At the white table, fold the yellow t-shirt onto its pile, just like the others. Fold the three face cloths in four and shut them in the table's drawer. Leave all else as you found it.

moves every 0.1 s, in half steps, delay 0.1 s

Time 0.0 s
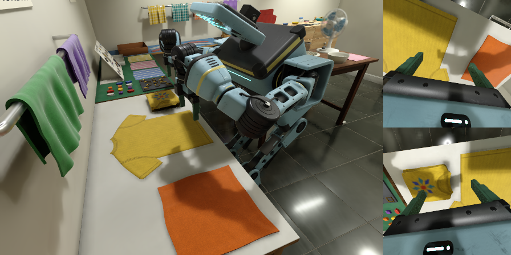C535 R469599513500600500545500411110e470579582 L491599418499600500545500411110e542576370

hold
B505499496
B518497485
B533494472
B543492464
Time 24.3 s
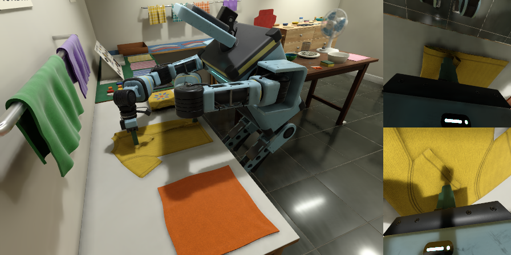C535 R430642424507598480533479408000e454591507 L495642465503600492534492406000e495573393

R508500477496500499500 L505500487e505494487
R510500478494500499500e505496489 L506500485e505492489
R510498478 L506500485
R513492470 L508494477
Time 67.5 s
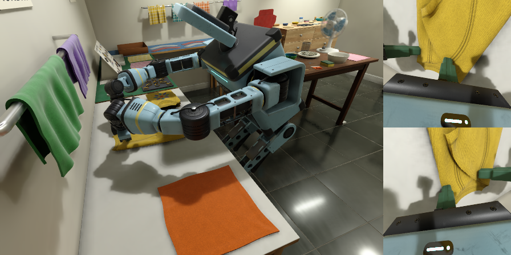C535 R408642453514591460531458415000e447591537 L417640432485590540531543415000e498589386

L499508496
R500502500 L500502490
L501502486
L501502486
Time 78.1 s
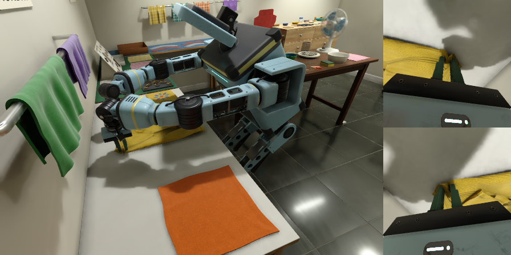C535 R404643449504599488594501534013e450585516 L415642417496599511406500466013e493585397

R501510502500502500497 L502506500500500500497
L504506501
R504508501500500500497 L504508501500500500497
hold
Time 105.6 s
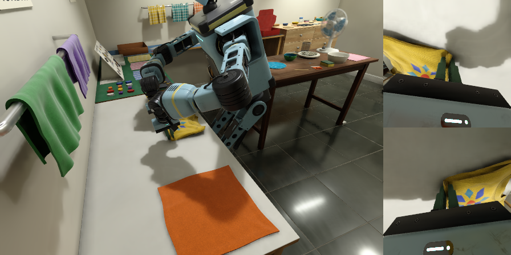C535 R457641464520597485593486534007e453575548 L467642435506597525407514467008e526562385

R501478502499502504500 L502476500498500501500
R504474501 L504476501500500502500
R504472501500500502500 L504474501500500502500
R502472500500500502500 L504474501500500502500
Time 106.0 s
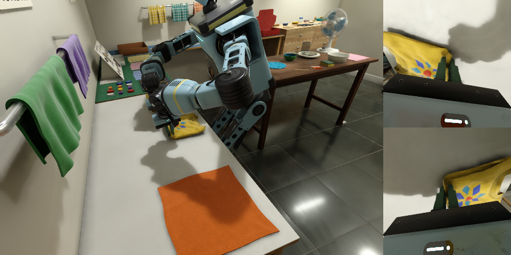C535 R457636465518597484594488533007e451572550 L468637436504597524407512466008e528560385

R504472501500500502500 L504472501500500502500
R504472501500500502500 L504470501500500502500
R506470501499500504500 L505468503500500502500
R505468503 L505468503497500503500
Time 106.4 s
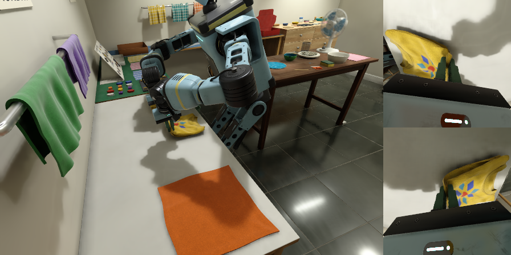C535 R458630465516597484594490533007e450569551 L468630436502597523406510466008e531558384

R507466504500500502500 L506466501
R508464502499498504500e491472504 L508464502499500504500
R510460502499498506500 L512464503499502504500
R511460505499500504500 L512462503499500504500
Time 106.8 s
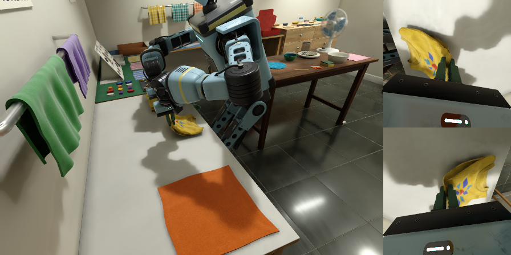C535 R459623465513598483594493534007e448565552 L470623437500598522406507466008e534556383

R513458505499500504500 L511458505499500506500
R513456505497500505500 L513456505497500505500
R515452506497500505500 L515452506497500505500
R515450506499500504500 L517450506499500504500
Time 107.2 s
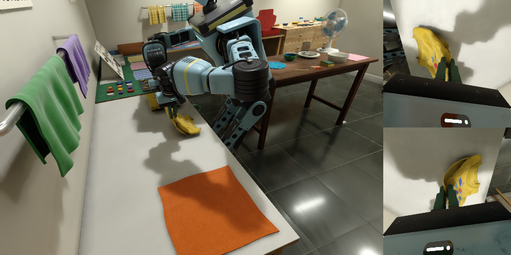C535 R462613467510598481594497533007e446560553 L473613438496598520406503466008e538553383

R517448506499500504500 L517450506499500504500
R517446506 L515448506
R517440508500504502500e498460501 L511442507500506500500
R516436510500510500500 L506436508500512500500
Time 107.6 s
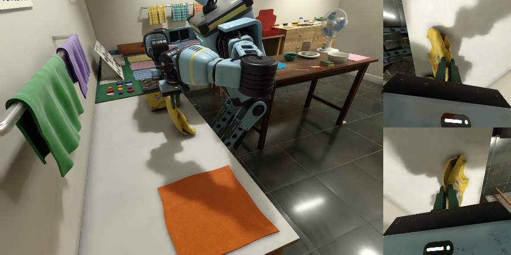C535 R466602468507598480594500533007e445554554 L476602439493598520406500466008e542551383

R519430517500518500500 L502430511500518500500
R522430522500526500500 L494430515500526500500
R521440526500530500500 L488440518500530500500e456484502
R517454523502532500500 L485454519500532500500
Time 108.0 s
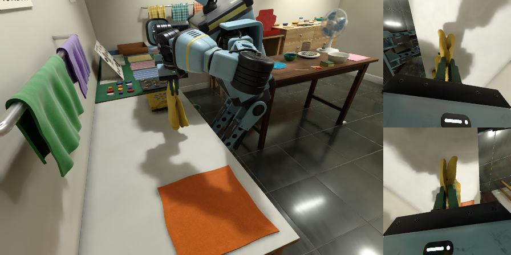C535 R470587472504598479598500518007e444545556 L476587442496598520402500481008e538549383

R513468522502530500500 L481470518500532498500
R511480521500528500500 L481480518500530498500
R509484521500528500500 L479484520500528500500
R509486521500528500500 L478486523500528502500
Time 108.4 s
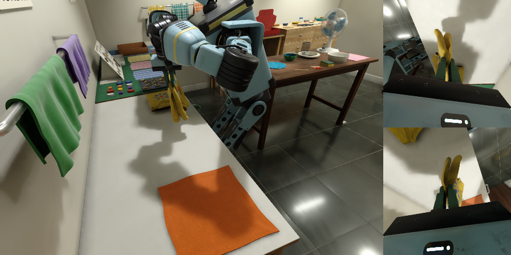C535 R473580476499598479600500496007e444539558 L472580446501598521400500504008e528546384

R509488521500528500500 L477488525500530500500
R507488522500530500500 L477488527500530500500
R505490522500530498500 L477490527500528500500e454492513
R505492520500530498500e500482510 L476492529500528500500e455488514
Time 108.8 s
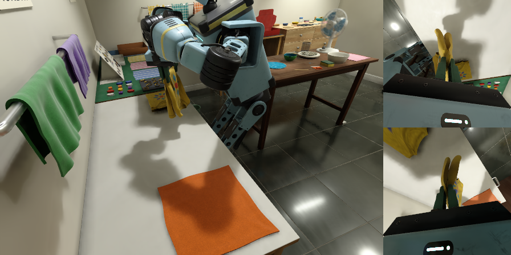C535 R475578481494598480597500474007e444536560 L467578451505598520403500525008e517546387

R507494520500528500500 L478494530502528500500e452492521
R505494520500528500500 L478494530502528500500
R504498517500528500500 L478498530500528500500
R502498517500526500500 L478498530500528500500
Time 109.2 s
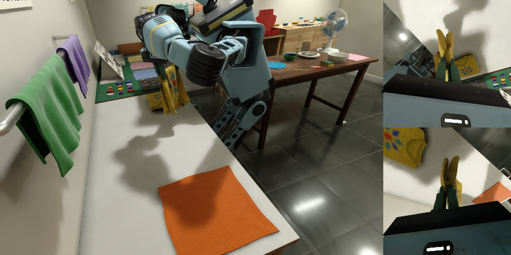C535 R476577485491598481589500454007e443533562 L462576458509598519411500545008e507544391

R504498517500526500500 L480498530500526500500
R503500515500526500500 L480500530500524500500
R503500513502524500500 L480500530500524500500
R501500513502522500500 L483500529500524500500
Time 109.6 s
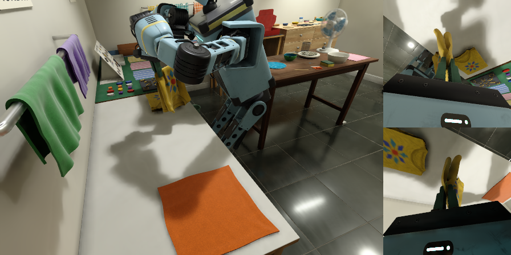C535 R476576489487598484579500438007e443531563 L458576465513598516421500561008e497544396

R503500513500522500500 L485500529500524500500
R501500515500522500500 L485500527500522500500
R501500513500522500500 L485500527502520500500
R499500512500520500500 L486500525502520500500
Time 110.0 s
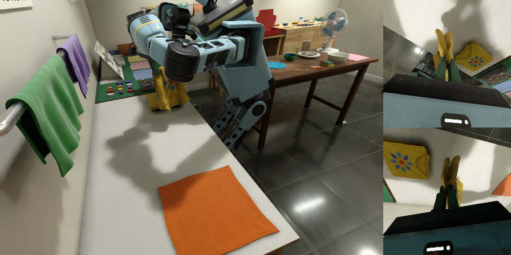C535 R477576492484598486566500425007e444529564 L454576471516598514433500575008e488544403

R500500510500518500500 L488500526500518500500
R500500510500518500500 L488500526500518500500e476492523
R500500510500518500500 L488500524500518502500e481486520
R498500508500516500500 L490500522500516502500e483484519
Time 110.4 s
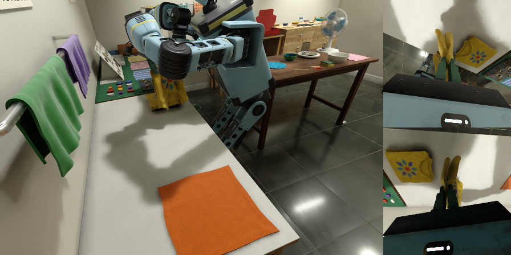C535 R477576494483598489556500417007e444528565 L452576477517598512444500583008e483543408

R498500508500514500500 L491500520500514500500e483484521
R498500508500514500500 L491500520500514500500e486486517
R498500508500514500500 L491498520500514500500e486490517
R498500508500512500500 L491500519500512500500
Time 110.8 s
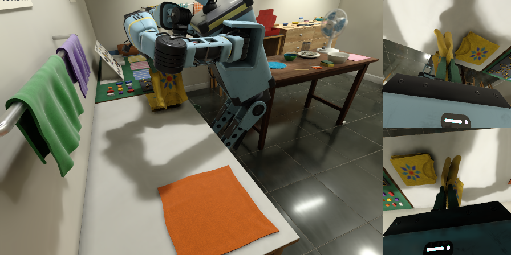C535 R476576496482598490547500412007e444528565 L450576481518598509453500588008e479540412

R499500506500512500500 L494500517500512500500
R499500506500512500500 L494500517500512500500
R499500506500512500500 L494500517500512500500
R499500506500510500500 L494500515500510500500
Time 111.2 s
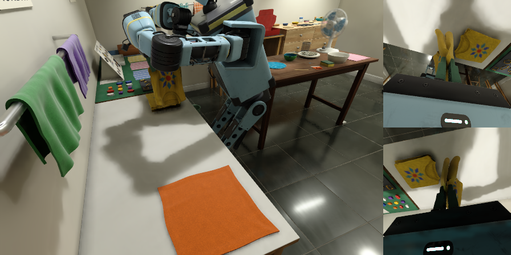C535 R476576497481598492540500408007e444527566 L448576485519598508460500592008e477540415

R499500506500510500500 L494500515500510500500e490492514
R499500506500510500500 L495498513502510500500e493486513
L496498509e496490507
L499500504500502500500
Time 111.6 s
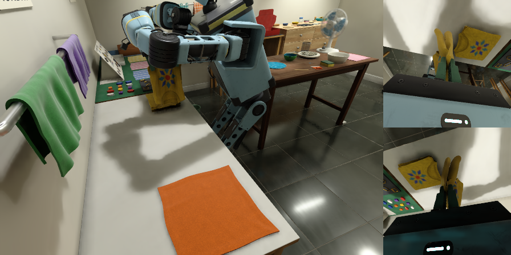C535 R476576498480598493534500406007e444527566 L447576488519598507466500594008e475538418

hold
L500500498
hold
hold
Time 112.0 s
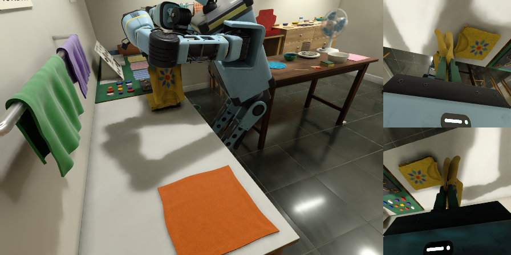C535 R476576498480598493534500406007e444527566 L447576488519598507466500594008e475538418

hold
hold
hold
hold
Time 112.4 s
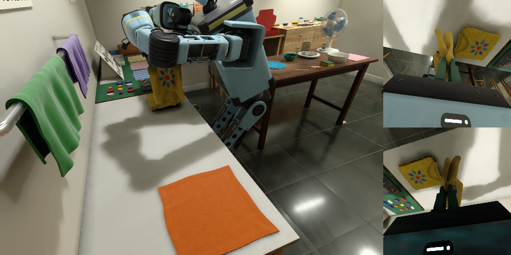C535 R476576498480598493534500406007e444527566 L447576488519598507466500594008e475538418

hold
hold
hold
hold
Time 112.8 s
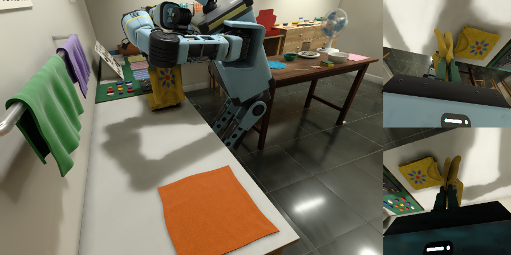C535 R476576498480598493534500406007e444527566 L447576488519598507466500594008e475538418

hold
hold
hold
hold
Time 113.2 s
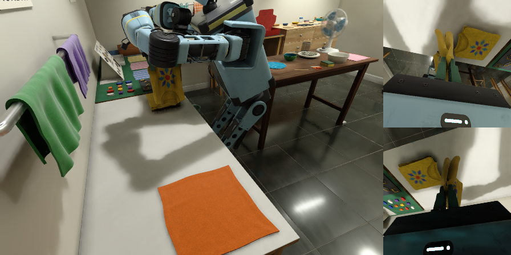C535 R476576498480598493534500406007e444527566 L447576488519598507466500594008e475538418

hold
hold
hold
R500506502 L498508501
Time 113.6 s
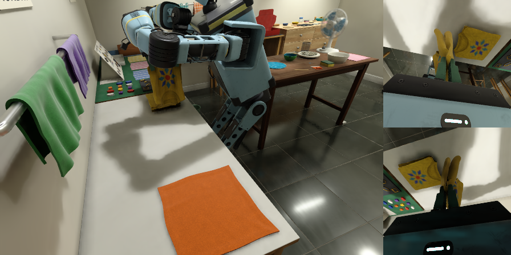C535 R476576498480598493534500406007e444527566 L447576488519598507466500594008e475538418

R497514503 L497516503
R497518503 L495518505500502498500
R497518505 L495518505
R494520507 L497520505
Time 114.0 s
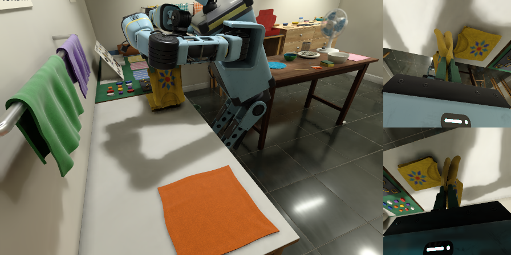C535 R475580499480598493534500406007e443529567 L446580489520598507467500594008e474540419

R494520507 L496520507
R496520507 L496520509
R494520509 L493520511
R493522511 L493522511
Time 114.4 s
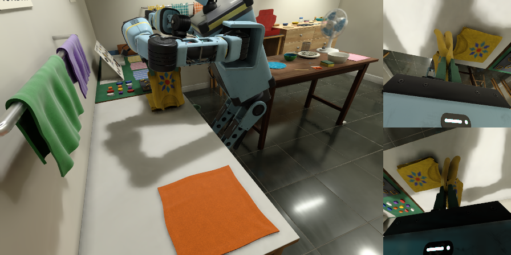C535 R474584501480598493534500406007e442531569 L445584490520598507467500594008e473543421

R493520513 L493522513
R492520515 L492518515
R491518519 L492516517
R490516522 L490516522
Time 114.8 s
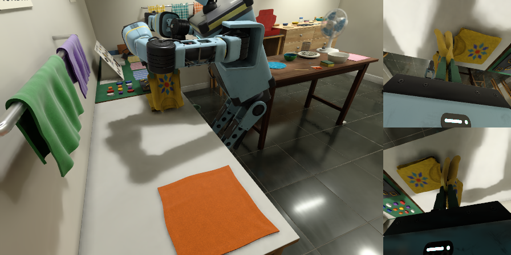C535 R473588503480598493534500406007e441533571 L444588493520598507467500594008e471545422

R490514526 L490516526e486502523
R486512532e493502535 L488512532e486498525
R485512536e492502541 L485510536
R484512539e494504544 L484512541
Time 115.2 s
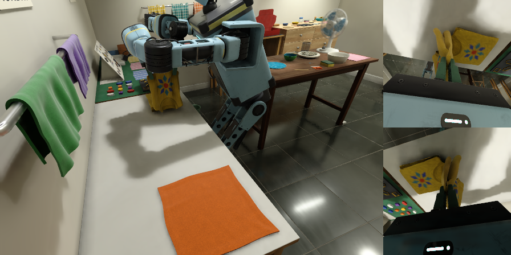C535 R470591509480598493534500406007e439535577 L441591499520598507467500594008e469545427

R484512541 L484514541
R483514543 L484514541
R486518542 L484516541
R486520540 L484518541
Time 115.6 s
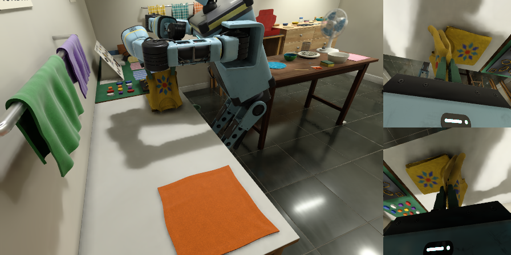C535 R467594518480598493534500406007e438537587 L438594508520598507467500594008e465547436

R485522537 L486522540
R485524537500502500500 L487526538
R487528538 L487528536
R487530536 L488530534
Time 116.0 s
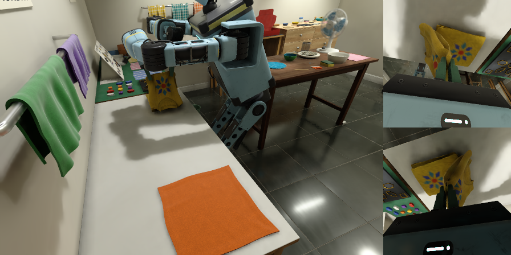C535 R464599527480598493533500406007e438540597 L435599516520598507467500594008e462549444

R488530534 L488530534e494510532
R489530530 L488530532e494508532
R489530528 L489530528
R490532526 L492532525500500500500
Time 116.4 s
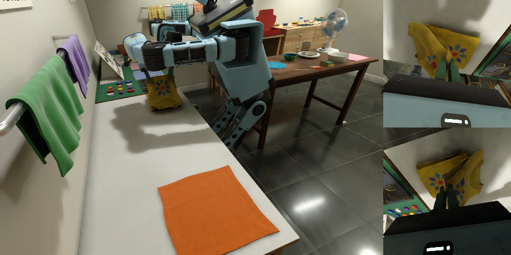C535 R461606534481598493533500406007e439545606 L432606523520598507467500594008e460552452

R490530524 L492530525
R492530523 L492532523
R493528521 L493530521
R493528519e507510522 L493528519
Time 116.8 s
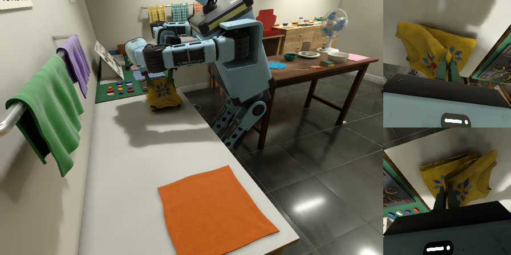C535 R459612539480598493533500406007e440549613 L431613528520598507467500594008e460556458

R494528517 L493526519
R494524517 L494524517
R494522517 L494524515
R494520515 L494520515
